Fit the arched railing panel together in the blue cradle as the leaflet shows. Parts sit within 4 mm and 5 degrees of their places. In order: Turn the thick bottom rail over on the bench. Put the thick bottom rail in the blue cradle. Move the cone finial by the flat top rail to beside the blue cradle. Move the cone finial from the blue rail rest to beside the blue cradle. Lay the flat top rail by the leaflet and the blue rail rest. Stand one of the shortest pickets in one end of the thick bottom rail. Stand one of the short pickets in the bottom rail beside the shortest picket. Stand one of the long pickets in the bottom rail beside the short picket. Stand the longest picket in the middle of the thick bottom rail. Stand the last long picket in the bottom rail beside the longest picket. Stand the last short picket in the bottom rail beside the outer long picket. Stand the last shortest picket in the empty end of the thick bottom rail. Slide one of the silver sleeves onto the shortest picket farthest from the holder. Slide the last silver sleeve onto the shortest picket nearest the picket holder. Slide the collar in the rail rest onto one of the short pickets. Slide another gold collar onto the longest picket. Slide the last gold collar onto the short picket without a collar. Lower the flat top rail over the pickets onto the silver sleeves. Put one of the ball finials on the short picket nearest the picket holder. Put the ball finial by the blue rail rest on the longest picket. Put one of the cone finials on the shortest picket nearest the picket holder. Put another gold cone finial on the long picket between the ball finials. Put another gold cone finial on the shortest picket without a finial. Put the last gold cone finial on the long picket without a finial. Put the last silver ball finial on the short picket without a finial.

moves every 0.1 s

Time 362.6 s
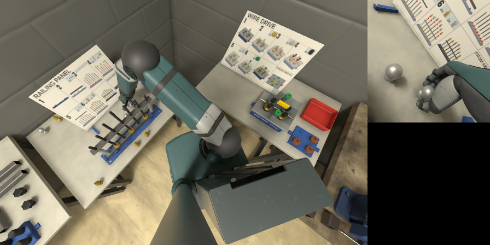C568 R413695358519598501411517543030t516523624i524567625m506570625e472567319

Rt500504500i500495500m500496500
Rt499504500i500495500m500496500
Rt499504500i500494500m500496500
Rt500505500i500494500m500496500
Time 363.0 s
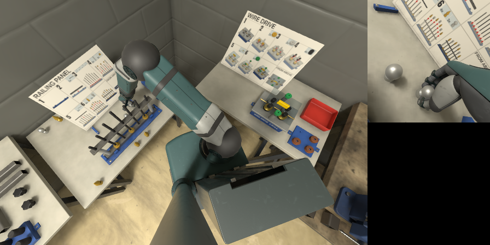C568 R413695358519598501411517543021t515527625i524562626m506565625e472567319

Rt500499500i500499500m500496501
Rm500496500
Rt500500499m500495500
Rm500494500
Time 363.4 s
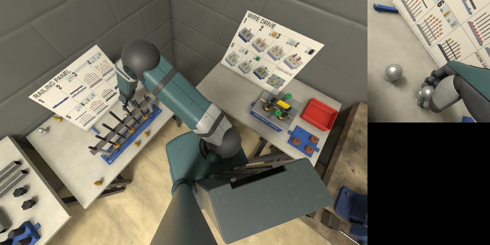C568 R413695358519598501411517543020t515526624i524562626m506560626e472567319

R500499500t500505499i499497499m500499499
R500490500t501509499i499495499m500498499
R500479500t501512498i499494498m500497497
R501466500500501500500i499494498m499494497
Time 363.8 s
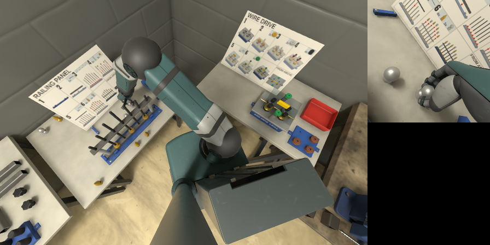C568 R413690358519598501411517543016t515529624i524560625m507561626e474564318

R504457499499502500500t500508498i499495498m499495497
R507450498499503501500m499494498
R510447497499504502500t500508498i499496499
R513447494500504503500
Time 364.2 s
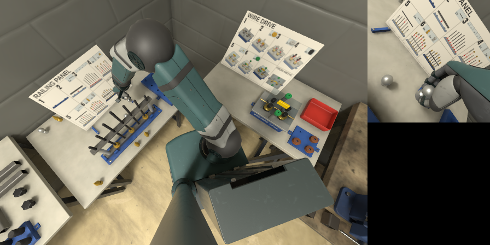C568 R416669357517599499413516547014t515530624i523559625m506559625e482551313

R516448491501503504500
R519450488503502505500
R522451486503502506500
R525454482503502507500
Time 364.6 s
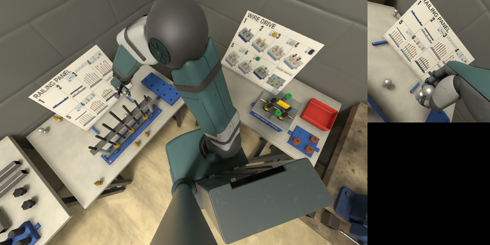C568 R423649352509600502414506550014t515530624i523559625m506559625e497537303

R527457479503502507500
R529461476503501507500
R529465474502501506500
R526472476501501505500
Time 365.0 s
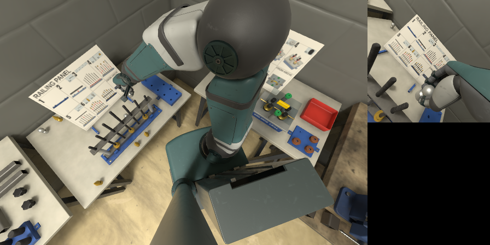C568 R433635343500600506414496551014t515530624i523559625m506559625e516527290

R520480481501501504500
R511489490
hold
hold
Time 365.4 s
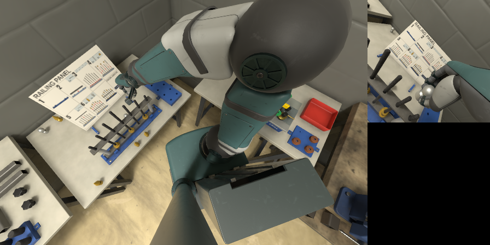C568 R439630338496600507415493552014t515530624i523559625m506559625e525525283

R499500500
R500500499
R499505495500498498500
R498510492501495497500
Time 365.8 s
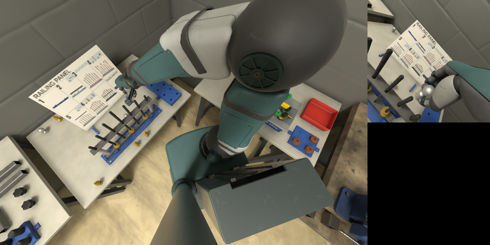C568 R438631337497600507414494550014t515530624i523559625m506559625e524525284

R498513492
R499514495500497499500
R500512498500499499500
R500511499
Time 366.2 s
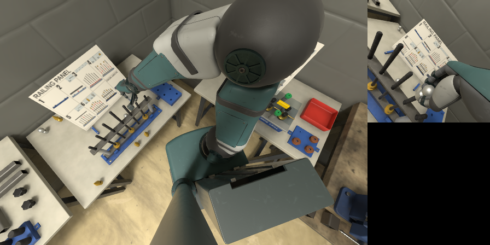C568 R438637335499600508412496547014t515530624i523559625m506559625e521526286

R500510500t500508498i500495498m500497498
R501509500
R501505500
hold
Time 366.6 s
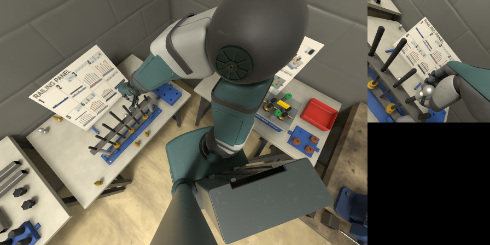C568 R438640335499600508412496547013t514530624i524558625m506559625e519527287

hold
R500500500t500506498i499497499m500497499
Rt500502500i500499500m500499500
Rt500499500i500501500m500501500
Rt500497500i500503500m500503500
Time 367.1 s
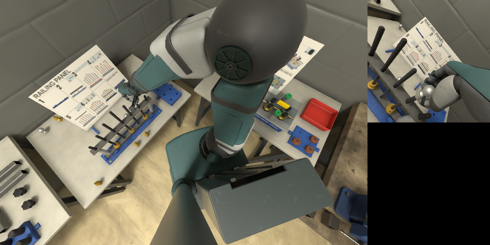C568 R438640335499600508412496547014t514530624i524559625m506560625e518527287

Rt500495500i500505500m500505500
Rt501485500i501514500m500515500
Rt501488500i500515500m500515500
Rt501493500m500510500
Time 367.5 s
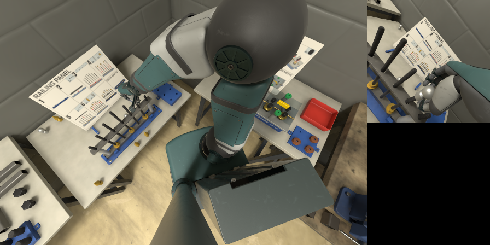C568 R438640335499600508412496547039t514518624i525571625m506573625e518527287

Rt501499500
hold
hold
hold
R500487499t500495500i500506500m501506500
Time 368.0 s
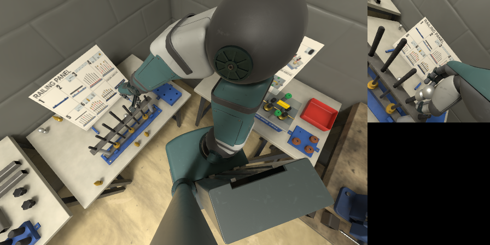C568 R438640335499600508412496547044t515517624i524576625m506576625e518527287

R500475498
R498470497500499500500
R493474498499499498500m500502500
R477481500495499495500
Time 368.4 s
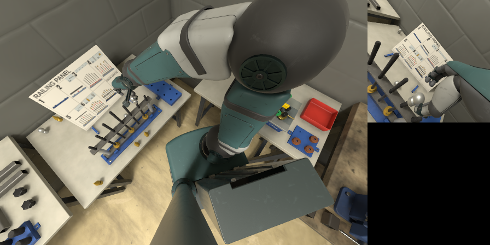C568 R436629335501600506411498546054t515512624i524582625m507582625e524525283

R462491501492499491500
R458509503491499489500
R463526505492500490500
R472541506494500491500
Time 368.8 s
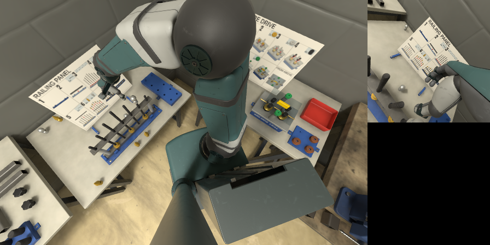C568 R423632335514599496412514545055t515512624i524582625m507582625e509529291

R479549506495500492500
R482553505495500492500
R483554503495500492500
R483554502495500492500
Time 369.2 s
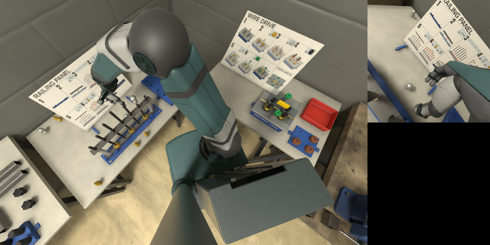C568 R415653337526596488415529543055t515512624i524582625m507582625e490540301

R483554501495500492500
R484554502495501492500
R485552502496501493500
R490545501497500495500
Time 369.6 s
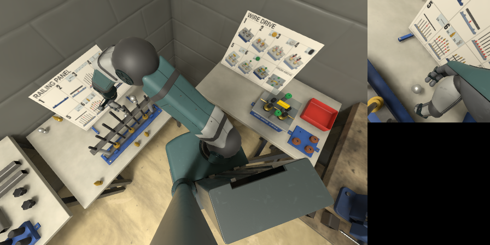C568 R408677338538590480420543541055t515512624i524582625m507582625e474557308

R495534500498500497500
R498518500
hold
R500500500
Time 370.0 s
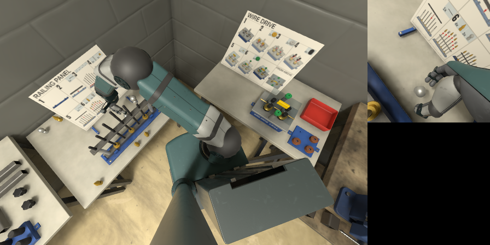C568 R407684338540589480420545541055t515512624i524582625m507582625e469564311

hold
R501502500t500506500i500495500m500495500
R500511500
R500521499i500495500m500495500
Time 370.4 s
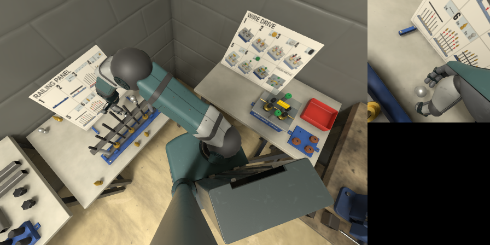C568 R407687338540589480420545541046t515517624i524578625m507578625e468565311

R500527499t500504500i500495500m500495500
R500525500t500503500m500495500
R500516500t500503500i500496500m500495500
Rt500503500i500496500m500495500
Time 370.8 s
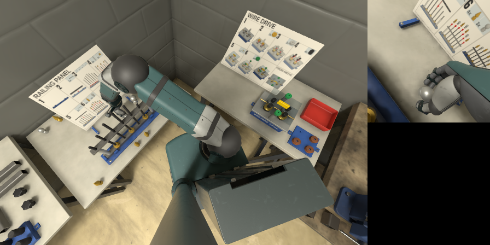C568 R407695337540589480420545541037t515520624i524573625m507572625e465571312

Rt500503500m500495500
Rt500504500i500497500m500495500
Rt500504500i500497500m500495500
Rt500504500m500495500
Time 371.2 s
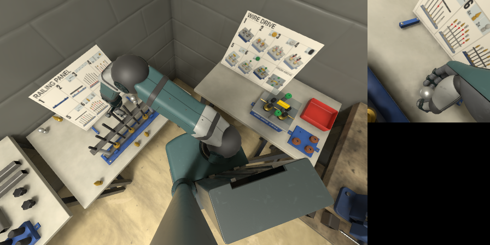C568 R407695337540589480420545541029t515523624i524569625m507566625e465571312

Rt500499500i500497501m500495500
Ri500497501m500500499
Ri500496500m500501499
Ri500494500
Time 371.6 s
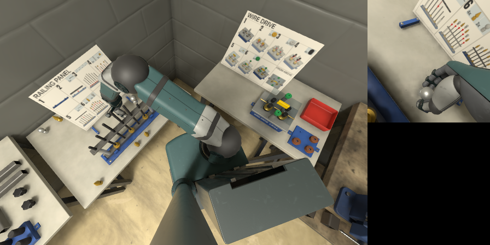C568 R407695337540589480420545541028t515522624i524565625m507566625e465571312

Ri500494500
Ri500497500
Rt500505499i499499499m500499500
Rt501510498i499498498m500497499
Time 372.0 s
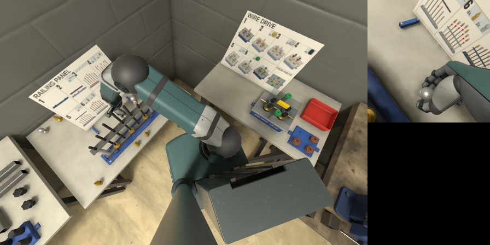C568 R407695337540589480420545541027t515523624i524563626m507566625e465571312

hold
Ri499496499m500497499
Rt500504499
Rt499501500
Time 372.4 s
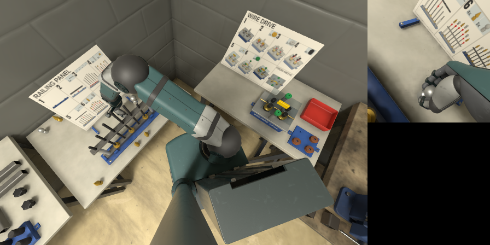C568 R407695337540589480420545541017t516530623i523560624m507563624e465571312

Rt500502500
Rt500501500
Rt500500501m500500501
R501498500m500499501
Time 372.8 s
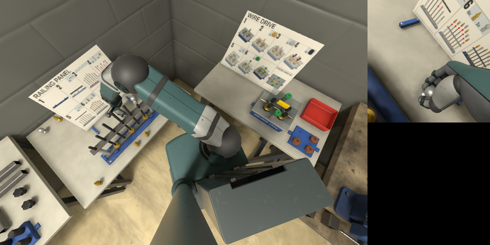C568 R407695337540589480420545541016t516530623i523559624m507563624e465571312

R501490500
R500479500t500501500i500498500m500498500
R499466499501499502500t500502499m500497499
R500457496502498504500
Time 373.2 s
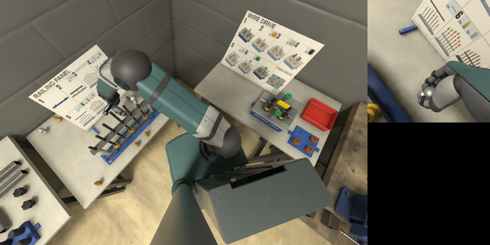C568 R407687337539590480420544541016t516530624i523558624m507564626e468566311

R500451493503498506500t500503499i500498500m499496498
R501448491504498508500t500504500
R502446489505497509500t500505499m500495498
R504446488505497509500t500506499i500498499
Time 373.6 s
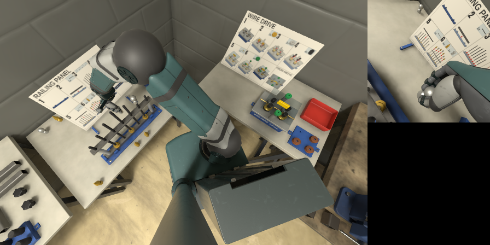C568 R408664333528595488413530540014t516531624i523556624m506563625e478550304

R505446488505497509500t500506498m500494498
R506447488505497509500
R506447490505497509500t500506499i500498500m499493498
R506447491505497508500
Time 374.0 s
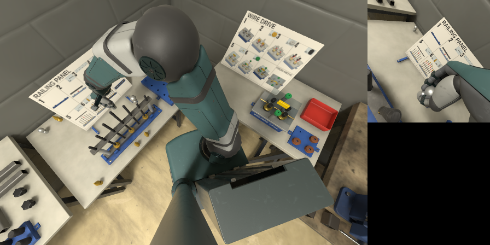C568 R409643330515599496409515537011t516533623i523555624m506562625e493537296

R508448488504497508500
R512450484504497509500t499506499i499498500m500493498
R519454478505496510500t499507498
R523460474504496509500i499497499
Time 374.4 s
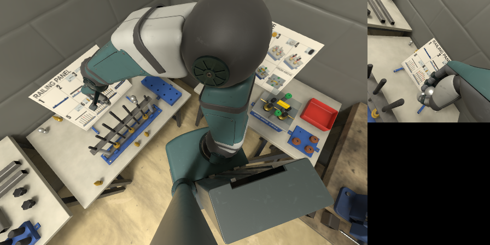C568 R415623323501600503406500533010t516533624i523554624m506561626e511528287

R521470475503496508500t499508498i500497499m500493497
R516480479502497506500
R509490488501498503500
hold
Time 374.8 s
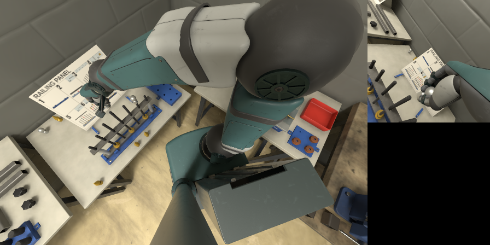C568 R420616316494600506405492530009t516533624i523553624m506561626e526525281

hold
hold
R500502496502496499500
R500504493504493498500
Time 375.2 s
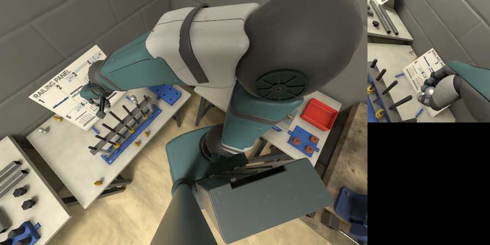C568 R420617315495600508404493527009t516533624i523553624m506561626e525525281

R499507491505490497500
R498508489506489496500
R499510490505490497500
R499511493504493498500
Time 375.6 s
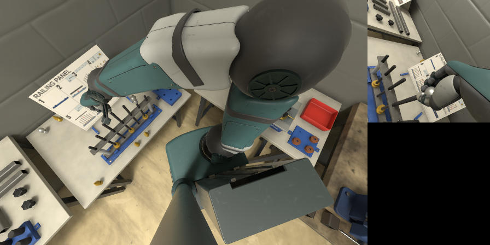C568 R420620312498599514401496514009t516533624i523553624m506561626e524525281

R500511496
R500511499
R501511500
R501510500
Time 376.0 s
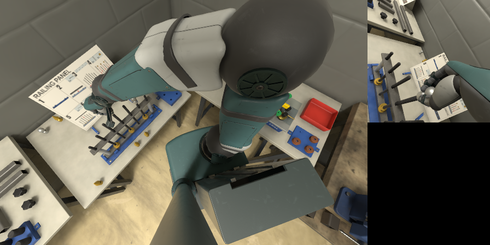C568 R420625311498599516401496511009t516533624i523553624m506561626e521526282

R500506500
hold
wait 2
Rt500504499i500499500m500496499
Rt501500500i500499500m500499500
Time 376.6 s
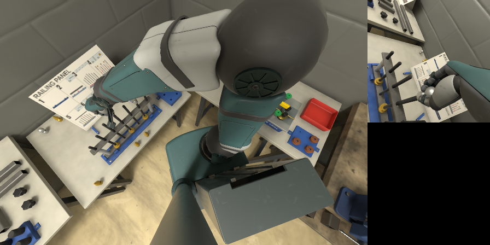C568 R420626311498599516401496511009t516533624i523553624m507561626e520526282

Rt500498500i500502500m500502500
Rt500496500i500505500m500504500
Rt499489500i501515500m500511499
Rt499485500i500518501m500515499
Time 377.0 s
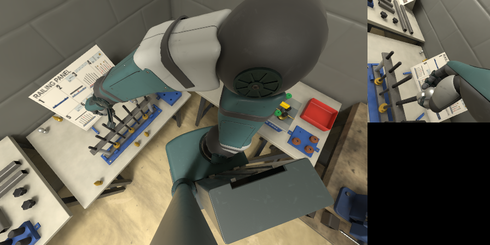C568 R420626311498599516401496511019t516528624i524558624m507566626e520526282

Rt500489500i500517501m500511499
Rt500495500m500505500
hold
Ri500502500
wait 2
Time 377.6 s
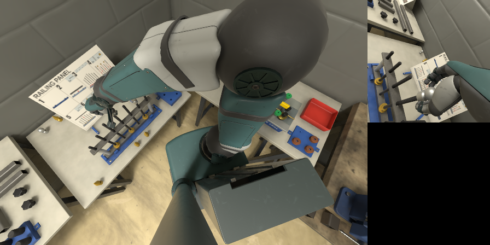C568 R420626311498599516401496511043t515518624i524576625m507577625e520526282

hold
R501487498500499500500t500494500i500506500m500505500
R501475496
R503469493
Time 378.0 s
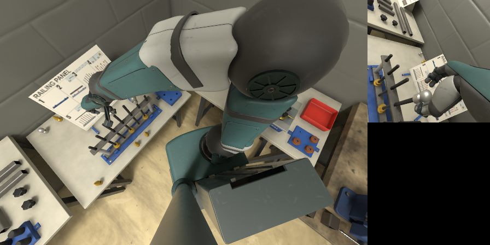C568 R420620310498599516401496510053t515513624i524581625m507581625e523525281

R507474490499499499500
R516483483497500497500
R524494476494501495500
R527514476494502494500
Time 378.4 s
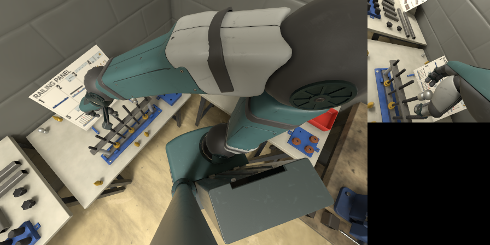C568 R428615303502599511401501511055t515512624i524582625m507582625e532525278

R525533482495502494500
R521547489496503495500
R518553494496504496500
R517555497496505496500
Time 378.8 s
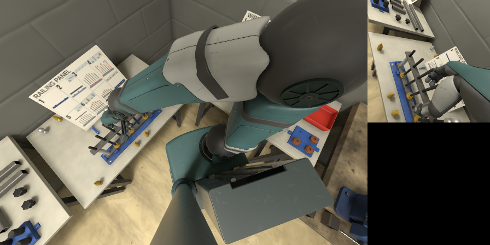C568 R436634298509599504401508515055t515512624i524582625m507582625e530525279

R516555500497505496500
R515555502497506496500
R514555504497507497500
R512555507497508497500
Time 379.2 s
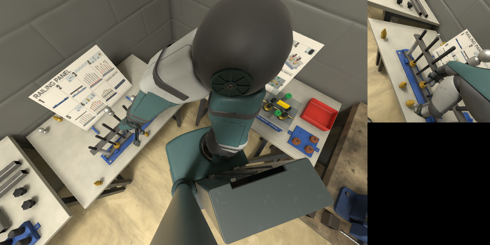C568 R443657299514599498404514523055t515512624i524582625m507582625e514527283

R510555511497508497500
R504551517498508498500
R497545522499508499500
R494534520500506500500
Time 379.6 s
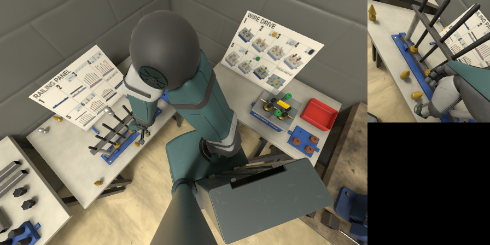C568 R443677306517598493408518533055t515512624i524582625m507582625e493536292

R495523514
R498511507501501501500
R499503504
R500500502
